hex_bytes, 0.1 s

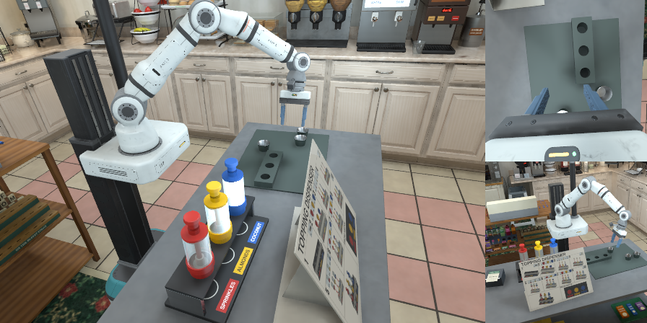R 165 523 1077, -10 95 -28, -96 -2 28, 69. Base. Camera 690, -3 54 84, 100 6 0

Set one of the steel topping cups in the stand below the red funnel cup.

6DD7E08067C18148BE5FF800800800
